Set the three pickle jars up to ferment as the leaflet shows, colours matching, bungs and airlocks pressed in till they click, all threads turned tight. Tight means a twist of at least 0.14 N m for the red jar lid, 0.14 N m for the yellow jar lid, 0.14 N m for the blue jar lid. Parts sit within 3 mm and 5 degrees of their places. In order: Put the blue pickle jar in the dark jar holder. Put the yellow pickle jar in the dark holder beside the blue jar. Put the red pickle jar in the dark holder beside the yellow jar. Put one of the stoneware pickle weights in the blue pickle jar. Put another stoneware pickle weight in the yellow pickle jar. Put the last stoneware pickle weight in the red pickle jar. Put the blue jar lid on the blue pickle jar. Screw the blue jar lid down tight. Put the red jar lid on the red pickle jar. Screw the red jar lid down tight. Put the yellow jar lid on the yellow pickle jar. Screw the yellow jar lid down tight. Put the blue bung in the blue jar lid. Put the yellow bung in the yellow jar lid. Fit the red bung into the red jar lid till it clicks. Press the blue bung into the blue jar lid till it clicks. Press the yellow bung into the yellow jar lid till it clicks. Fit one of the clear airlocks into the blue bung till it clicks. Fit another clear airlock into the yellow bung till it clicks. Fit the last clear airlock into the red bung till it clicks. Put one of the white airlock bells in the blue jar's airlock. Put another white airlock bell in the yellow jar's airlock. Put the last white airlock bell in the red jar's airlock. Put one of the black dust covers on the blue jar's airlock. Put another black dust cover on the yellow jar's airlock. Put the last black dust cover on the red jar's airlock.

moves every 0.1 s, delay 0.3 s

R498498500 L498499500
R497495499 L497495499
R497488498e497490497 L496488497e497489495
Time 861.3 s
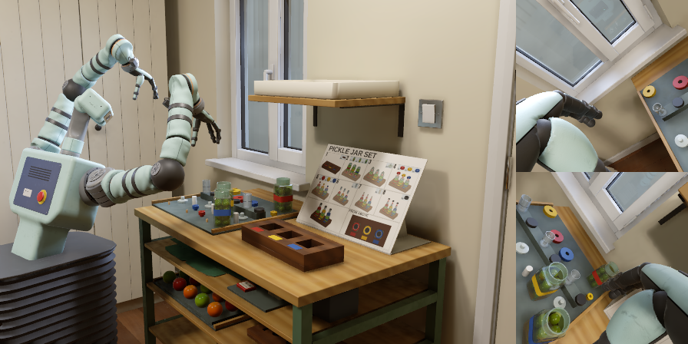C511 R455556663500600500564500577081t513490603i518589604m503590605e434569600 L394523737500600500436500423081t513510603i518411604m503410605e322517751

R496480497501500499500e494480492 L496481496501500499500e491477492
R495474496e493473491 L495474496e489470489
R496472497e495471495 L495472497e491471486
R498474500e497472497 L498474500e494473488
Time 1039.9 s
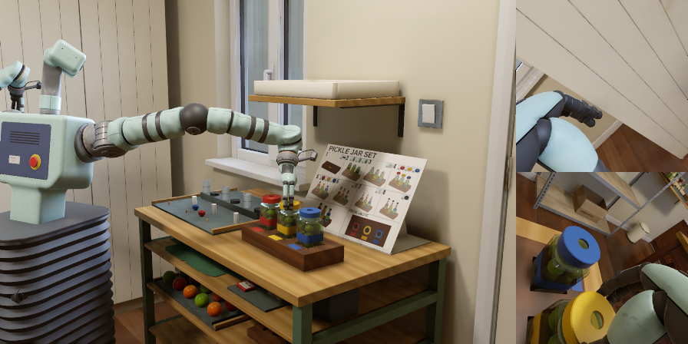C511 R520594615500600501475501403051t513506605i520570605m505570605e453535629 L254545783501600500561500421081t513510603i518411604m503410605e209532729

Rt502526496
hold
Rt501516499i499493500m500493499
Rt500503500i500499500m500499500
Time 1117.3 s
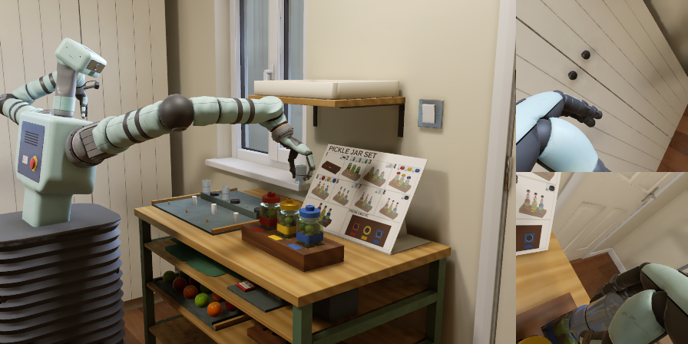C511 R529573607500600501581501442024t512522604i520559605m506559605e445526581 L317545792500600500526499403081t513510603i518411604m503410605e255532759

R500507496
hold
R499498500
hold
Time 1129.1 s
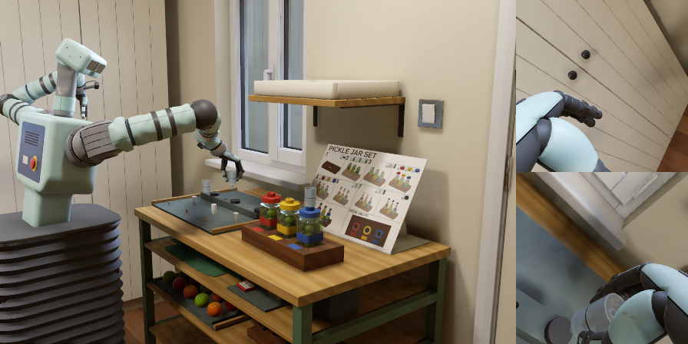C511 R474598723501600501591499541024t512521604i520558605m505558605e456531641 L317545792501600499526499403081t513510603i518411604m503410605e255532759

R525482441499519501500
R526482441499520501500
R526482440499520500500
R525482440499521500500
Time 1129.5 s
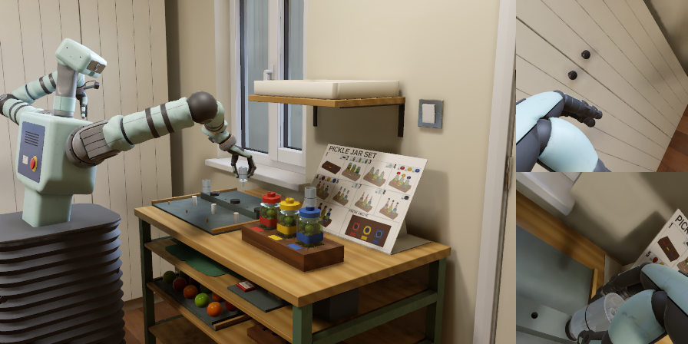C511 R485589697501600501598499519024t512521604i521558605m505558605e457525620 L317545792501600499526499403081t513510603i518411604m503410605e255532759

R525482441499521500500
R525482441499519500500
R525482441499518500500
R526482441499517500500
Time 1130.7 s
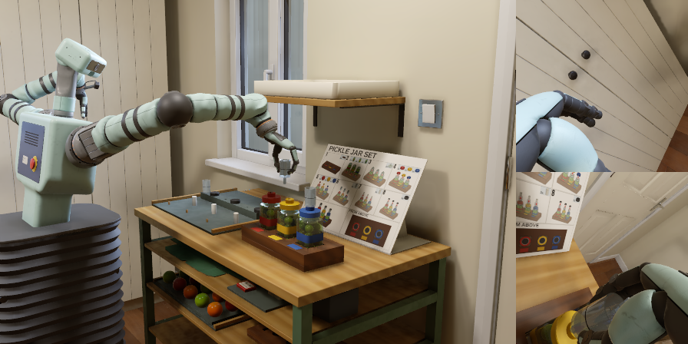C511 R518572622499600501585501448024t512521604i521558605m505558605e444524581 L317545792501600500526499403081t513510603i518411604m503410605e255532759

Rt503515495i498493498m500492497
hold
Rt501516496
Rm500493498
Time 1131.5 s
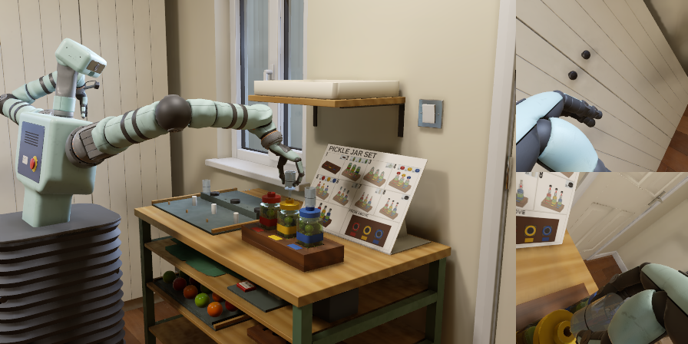C511 R520578616500600500585500447025t514521604i520558605m506558605e444526579 L317545792500600500526499403081t513510603i518411604m503410605e255532759

hold
hold
R499500499
R499501499499500500500
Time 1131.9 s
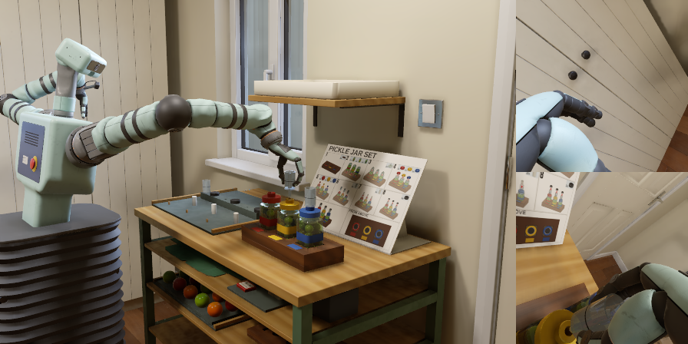C511 R520578616500600500585500447025t513521604i520558605m505558605e444526579 L317545792500600500526499403081t513510603i518411604m503410605e255532759

R499502500
R499503500
R499503500
R499503499
hold
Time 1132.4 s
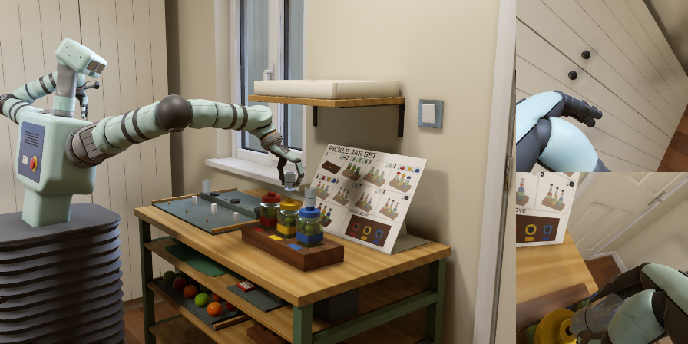C511 R520579616500600499585500447025t513521604i520558605m505558605e444526580 L317545792500600500526499403081t513510603i518411604m503410605e255532759

hold
R499498500
hold
R499499500
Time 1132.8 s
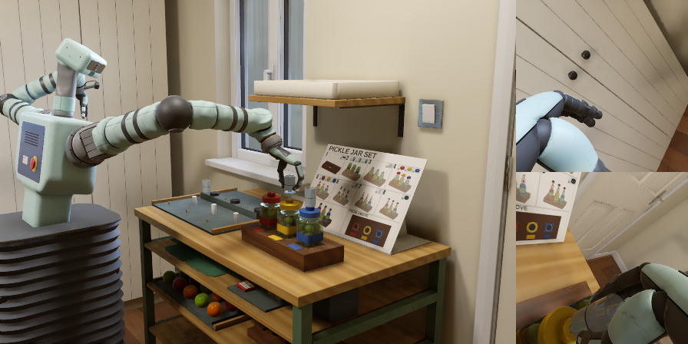C511 R520581616500600499585500447025t513521604i520558605m505558605e444526580 L317545792500600500526499403081t513510603i518411604m503410605e255532759

R499503500
R499506499
R499508499
R499508499
R499507500
R499507500t500516495
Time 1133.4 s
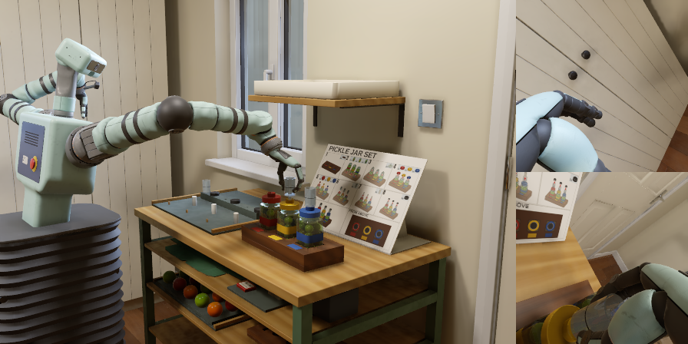C511 R520584616500600499585500447025t513521604i520558605m505558605e444527580 L317545792500600500526499403081t513510603i518411604m503410605e255532759

R498509499t500517495m499492497
R499511499t501519494i499491498m499490497
Rt501521493i499488497m500488496
Rt503523492
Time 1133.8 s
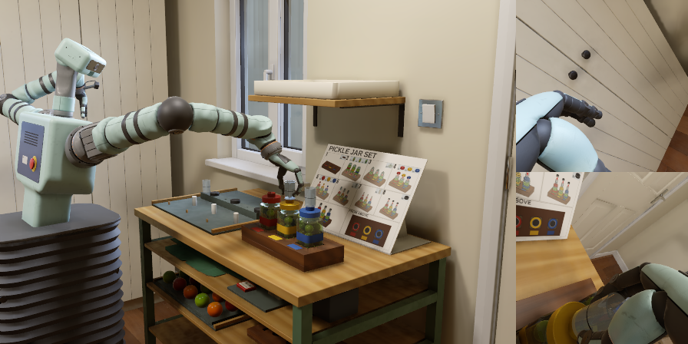C511 R520586616500600499585499447025t513522604i520559605m505559605e445527580 L317545792501600500526499403081t513510603i518411604m503410605e255532759

R500503498
R500499498
R500496499
R499493499
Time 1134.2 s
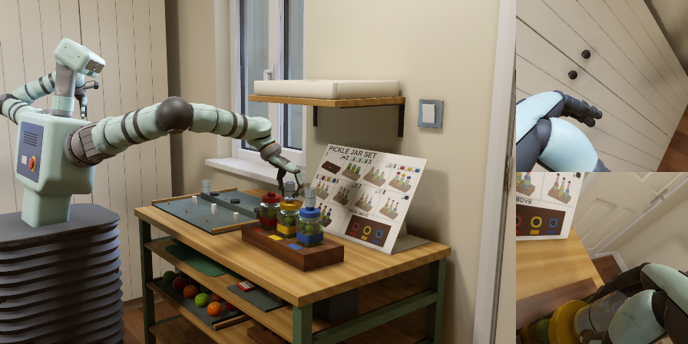C511 R520587616500600499585499447024t513522604i520559605m505559604e445528581 L316545792501600499526499403081t513510603i518411604m503410605e255532759

R499494499
Rt502521493i498490498m499489496
Rt502523491i498489497
hold
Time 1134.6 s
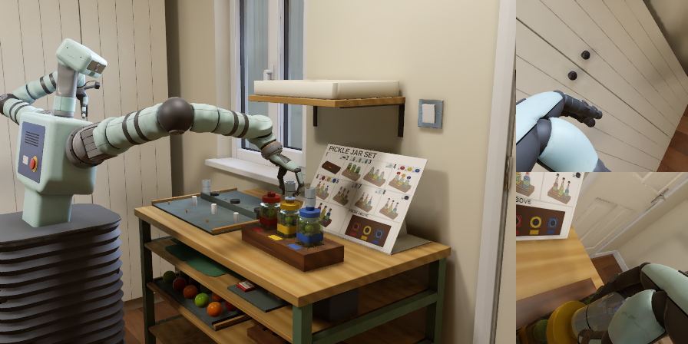C511 R520586616500600499585500447024t513522604i521559605m505559605e445527580 L317545792500600500526499403081t513510603i518411604m503410605e255532759

Rm500488496
Rt502523492
hold
R498498500
R498499500
R499499500t501522492
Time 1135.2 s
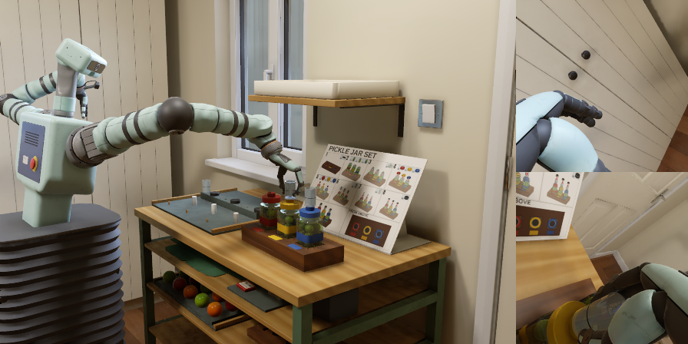C511 R520586616500600499585500447024t513522604i520559605m504559605e445527580 L317545792500600500526500403081t513510603i518411604m503410605e255532759

R499499500t501511497i499495499m500495498
Rt501500500i500501500m500501500
Rt500499500
Rt500499500i500502500m500502500
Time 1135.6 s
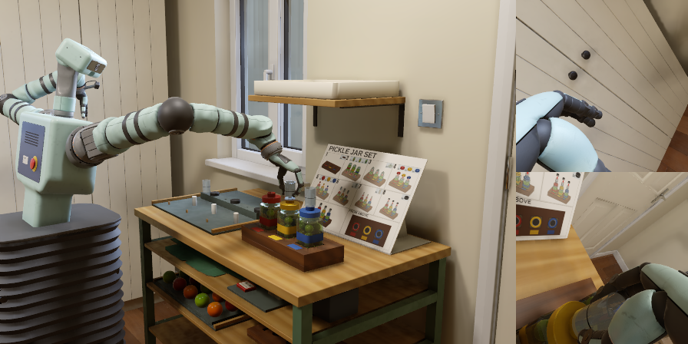C511 R520586616500600499585500447024t513522604i520559605m504559605e445527580 L317545792500600500526500403081t513510603i518411604m503410605e255532759

Rt500499500i500502500m500502500
Rt500498500i500503500m500503500
Rt500491500i500506500m500506500
Rt500492500i500504500m501504500
Rt500495500m501503500
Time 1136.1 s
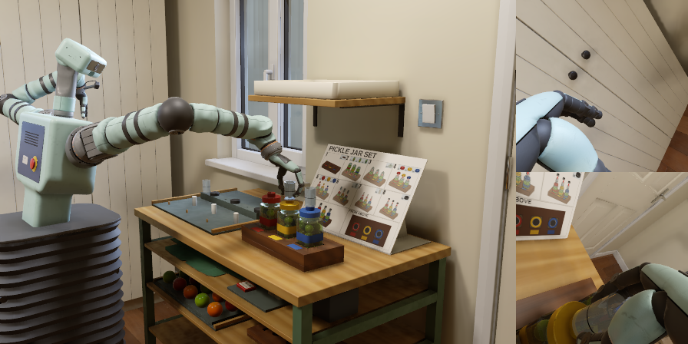C511 R520586616500600499585500447030t513519604i520562605m504562605e445527580 L317545792500600500526499403081t513510603i518411604m503410605e255532759

hold
R499493499
R499485499501500500500
R498476500t500499500i500502500m500501500
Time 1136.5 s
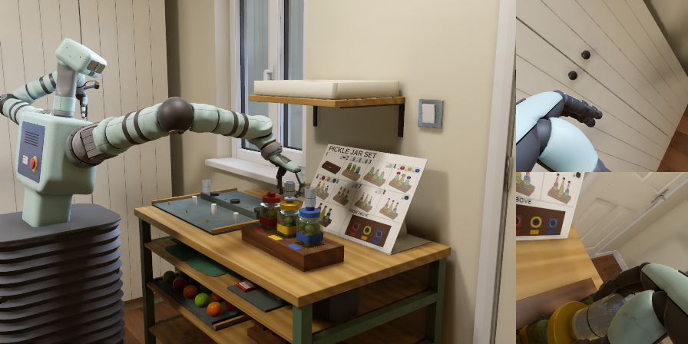C511 R520586616500600499585500447042t513512604i520566605m505566605e445527580 L317545792500600500526499403081t513510603i518411604m503410605e255532759

R498467502
R494466510
R488472521500499500500
R482483535500496499500e504490512
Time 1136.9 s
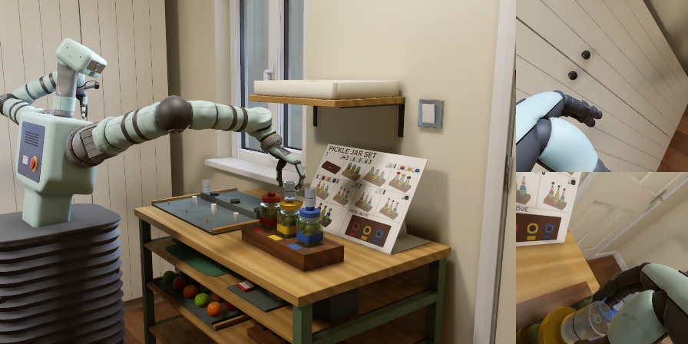C511 R520579616500600500585500447043t513512604i520567605m505567605e444527579 L317545792500600500526499403081t513510603i518411604m503410605e255532759

R477494547500494500500
R473502553500492500500
R472509555500489500500
R472512555500487501500
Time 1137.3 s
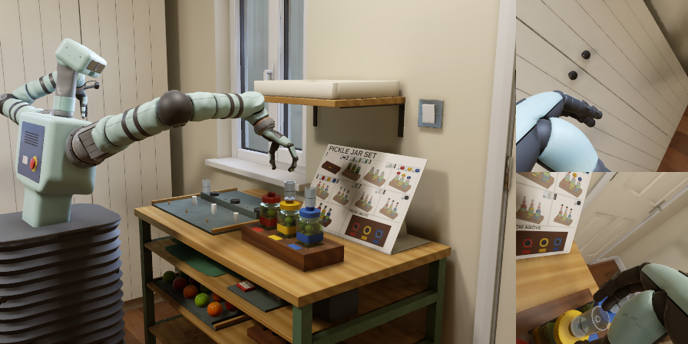C511 R514569628501600500587499450044t513511604i520568605m505568605e444523582 L317545792500600500526500403081t513510603i518411604m503410605e255532759

R472512555501486501500
R472513554501484501500
R472512555501482500500
R472513555501481500500
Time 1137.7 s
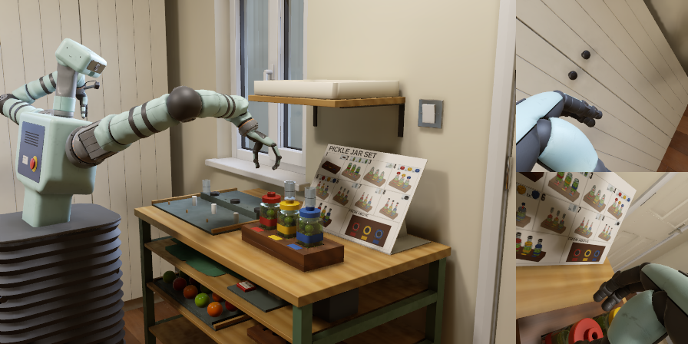C511 R502574653500600499594499466044t513511604i520568605m505568605e449521592 L317545792500600500526499403081t513510603i518411604m503410605e255532759

R472513555501480501500
R472513555501479501500
R472513555501479500500
R472513555501479500500
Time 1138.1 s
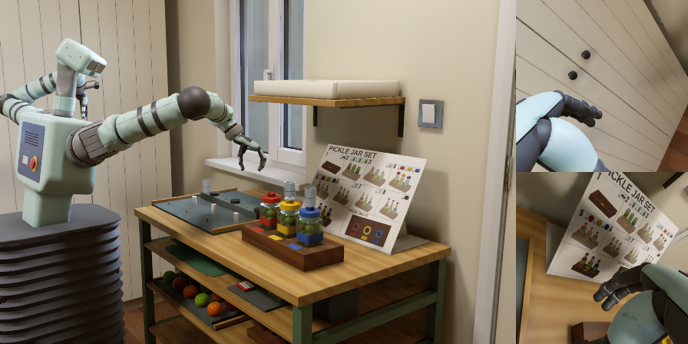C511 R490580678501600499600499493044t513511604i520568605m505568605e454521605 L317545792500600500526499403081t513510603i518411604m503410605e255532759

R472513555501479500500
R473513555501480500500
R473513555501481501500
R473513555501482500500
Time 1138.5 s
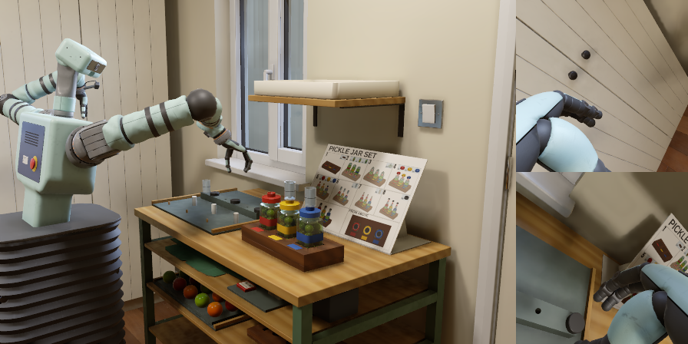C511 R478586704500600499597500525044t513511604i520568605m505568605e457524622 L317545792500600500526499403081t513510603i518411604m503410605e255532759

R473513555501483500500
R473513555502484500500
R472512554502486500500
R473512554501488500500
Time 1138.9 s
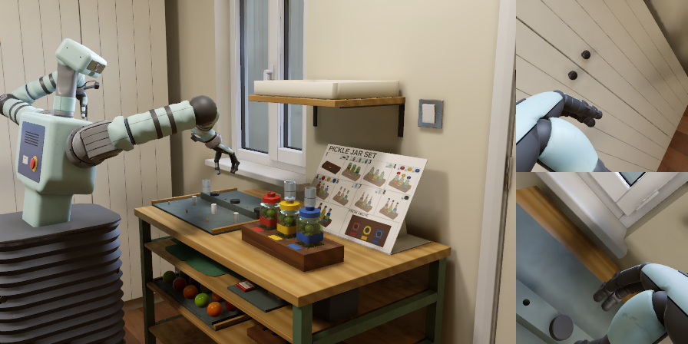C511 R466593729500600498586501551044t513511604i520568605m505568605e455529642 L317545792500600500526499403081t513510603i518411604m503410605e255532759

R474513554501490500500
R476511548502493500500
R480509541502496499500
R485508530502498499500
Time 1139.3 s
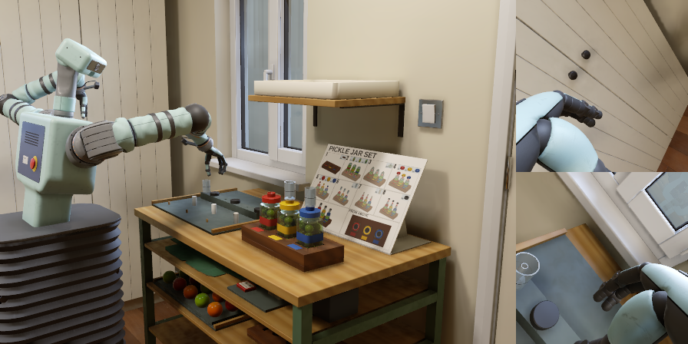C511 R454599754500600498574501567044t513511604i520568605m505568605e447537663 L317545792500600500526499403081t513510603i518411604m503410605e255532759

R491507518
R496504508
R499501502501500500500
hold
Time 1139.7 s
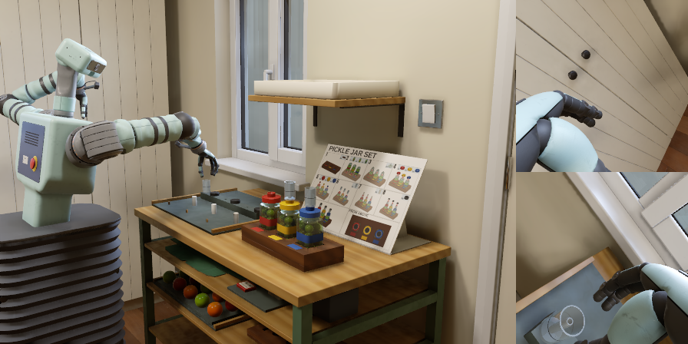C511 R445603771500600499570501571044t513511604i520568605m505568605e434544679 L317545792501600499526499403081t513510603i518411604m503410605e255532759

hold
hold
hold
hold
R501498497
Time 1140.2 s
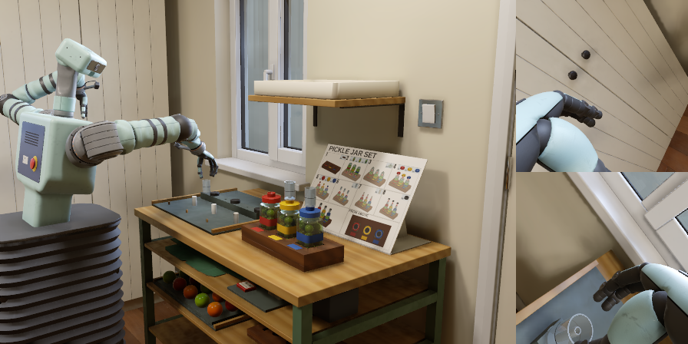C511 R445605772500600500570500571044t513511604i520568605m505568605e431546682 L317545792501600499526499403081t513510603i518411604m503410605e255532759

hold
hold
R500499498
R498504497
R497512496
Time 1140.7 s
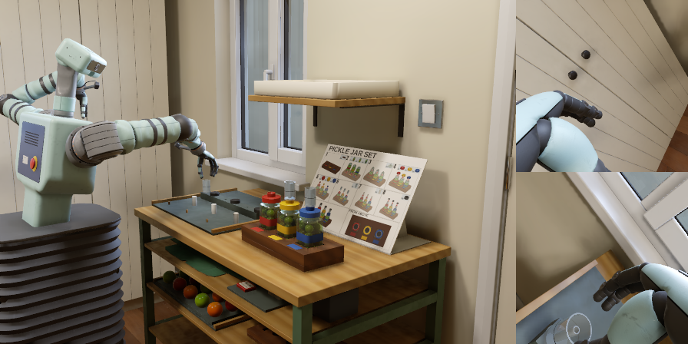C511 R445605772500600500570500571044t513511604i520568605m505568605e431546681 L317545792501600499526499403081t513510603i518411604m503410605e255532759

R498518496
R499522497
R499519498
R499513499t500503500i500497500m500497500
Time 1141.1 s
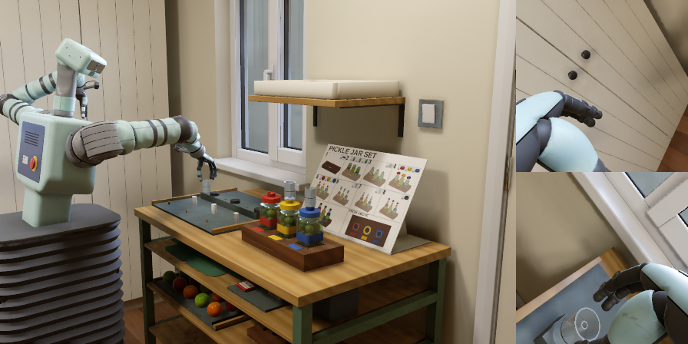C511 R445609771500600500570500571044t513511604i520568605m505568605e432548681 L317545792501600499526499403081t513510603i518411604m503410605e255532759

R500506498t500509500i500491500m500492500
Rt500512500i500488500m500488500
Rt500511500i500489500m500489500
Rt500505499i499498500m500498499
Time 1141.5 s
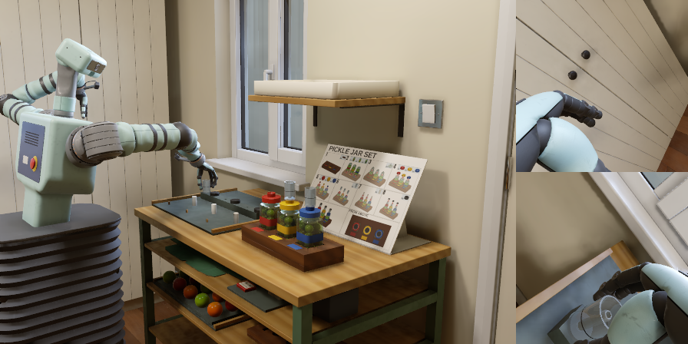C511 R444617771500600500570500571041t513512604i520566605m505566605e431553682 L317545792501600499526499403081t513510603i518411604m503410605e255532759

Rt501515496i499495498m500496497
Rt503524492i498491497m499491496
Rt503524492i498489497m499490496
Rt503525491i498486496m500487495
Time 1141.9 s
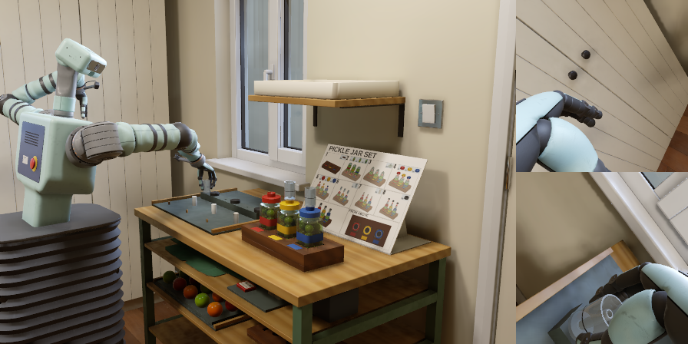C511 R445617771500600500570500571027t512519605i520559606m505558605e431553682 L317545792501600499526499403081t513510603i518411604m503410605e255532759

Rm500487496
hold
Rt501517495i499490498m500491498
Rm500492497
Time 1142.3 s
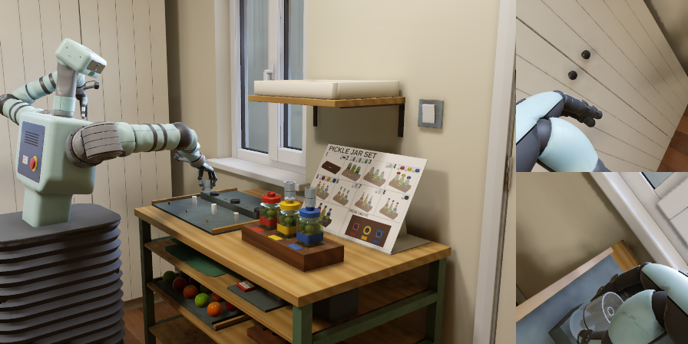C511 R444617771500600500570500571024t513522604i520559605m505558605e431553682 L317545792501600499526499403081t513510603i518411604m503410605e255532759

R500497499
R500490499
R500482498
R502474493
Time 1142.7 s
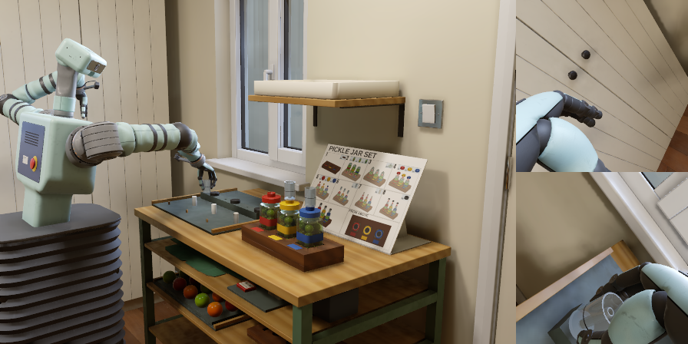C511 R445617771500600500570500571024t513521604i520559605m505558605e431553682 L317545792501600499526499403081t513510603i518411604m503410605e255532759

R505470486500501500500
R511471473500502500500t501519495i498489497m500491497
R518475460500504501500t501521493i498488496m500490496
R523479450500507501500t502524492i498487496m500489496e532480461
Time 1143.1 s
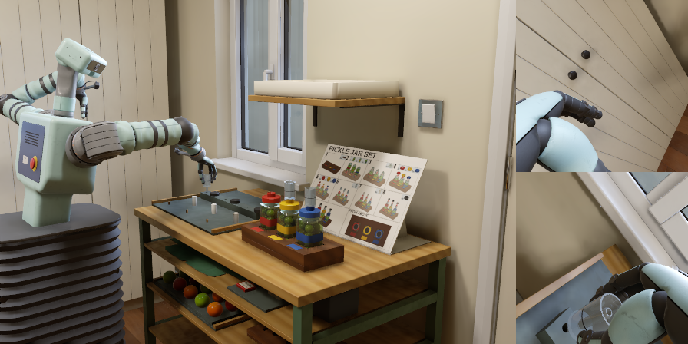C511 R445608770500600500570500571024t513521604i521559605m505558605e433549680 L317545792501600499526499403081t513510603i518411604m503410605e255532759

R525482445499510500500t502525491i498487496m500488495
R526485443499512500500t503525491
R526487443499514501500
R526487442499516501500
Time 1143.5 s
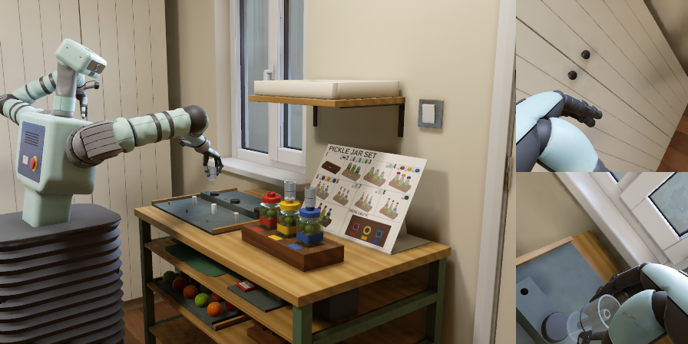C511 R454598752501600501576499565024t512521604i521558605m505557605e445538666 L317545792501600499526499403081t513510603i518411604m503410605e255532759

R527487442499517501500
R527487442499518501500
R527487442499519500500
R526488442499520500500
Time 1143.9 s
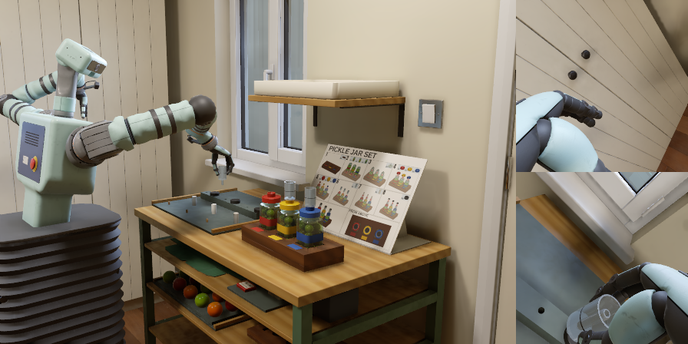C511 R465593727500600501588499547024t512521604i521558605m505557605e454529646 L317545792501600499526499403081t513510603i518411604m503410605e255532759

R526488443499520500500
R526487443499520500500
R526487442499519501500
R527487442499518501500
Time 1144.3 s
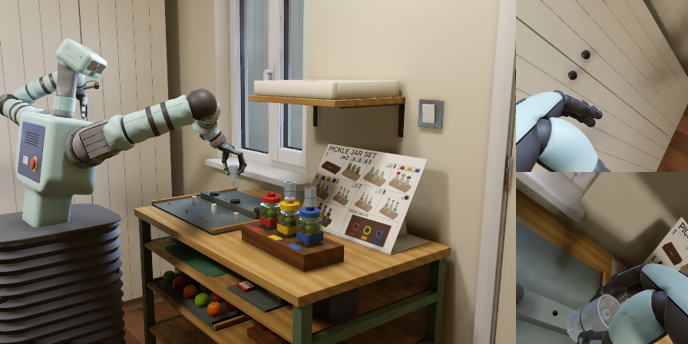C511 R477588702500600501598499519024t512521604i521558605m505557605e456524626 L317545792501600499526499403081t513510603i518411604m503410605e255532759

R527488442499518500500
R527488442499516500500
R526487443499514500500
R525488443499512500500
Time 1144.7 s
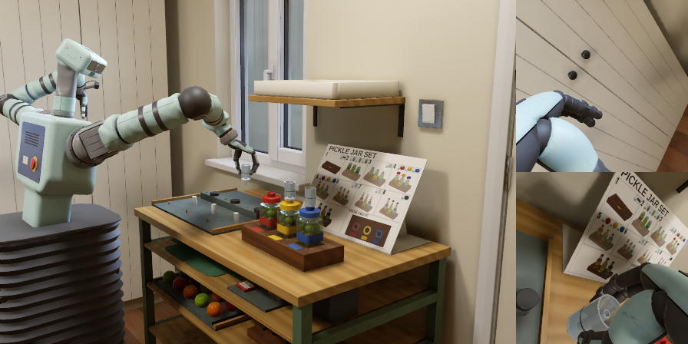C511 R489583676500600501600500492024t512521604i521558605m505557605e454521607 L317545792501600499526499403081t513510603i518411604m503410605e255532759

R525490445499509500500
R522492452499506500500
R518495461499503499500
R512500473499502499500
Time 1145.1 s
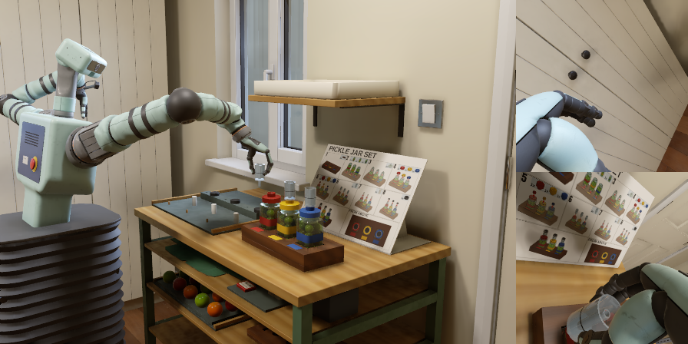C511 R500578651500600501596501472024t512521604i521558605m505557605e449522591 L317545792501600499526499403081t513510603i518411604m503410605e255532759

R506504484t504522493i498488497m500490497
R502503493t503520494i498490497m500491497
R500500498t503518495i498491498m500492498
hold
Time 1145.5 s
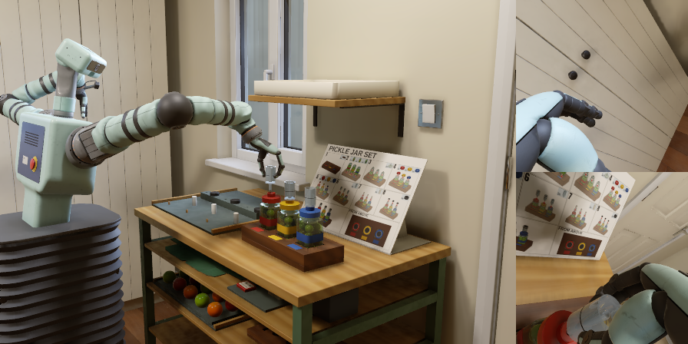C511 R507577636500600500595500468024t512521604i521558605m505557605e444524581 L317545791500600500526499403081t513510603i518411604m503410605e255532759

Rt502518495
hold
hold
hold
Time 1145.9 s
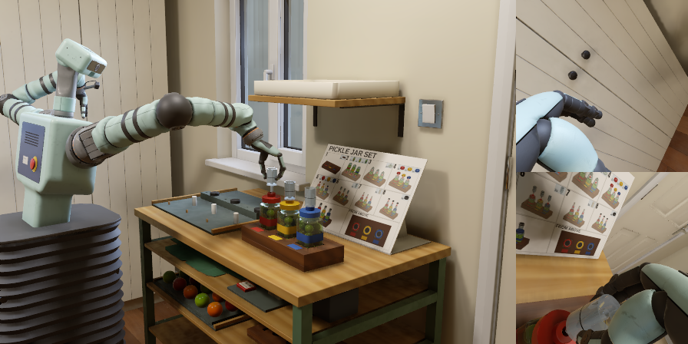C511 R508578635500600500595500467025t514521604i520559605m505558605e444525580 L317545792500600500526499403081t513510603i518411604m503410605e255532759

R498499500
hold
R499498500
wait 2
R499498499500500499500
R499498499499500499500
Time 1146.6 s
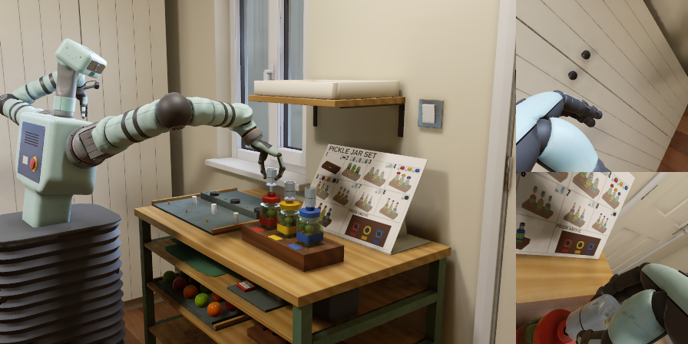C511 R507578636500600500595500467025t514521604i520559605m505558605e444525581 L317545792500600500526499403081t513510603i518411604m503410605e255532759

R499500499499500499500t500518495
R499501499
R499502499
R499503499
hold
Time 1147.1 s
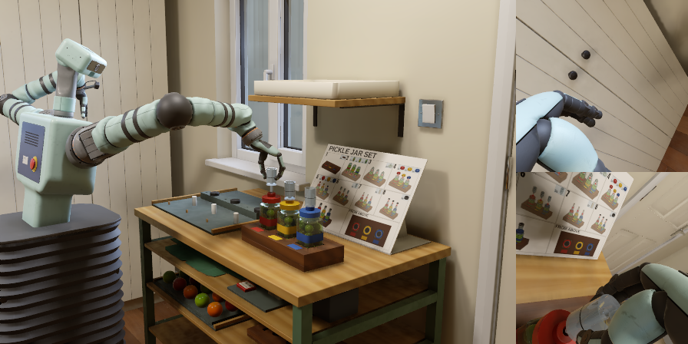C511 R507578636501600499595498467025t513521604i520559605m505558605e444525581 L317545792500600500526499403081t513510603i518411604m503410605e255532759

hold
R499499500
hold
hold
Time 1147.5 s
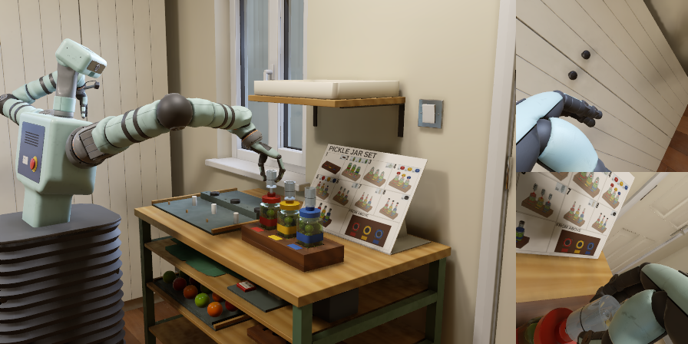C511 R507580635502600499595498467025t512521604i520558605m505558605e444525581 L317545792500600500526499403081t513510603i518411604m503410605e255532759

R499502499
R499506499
R499508499
R499509499
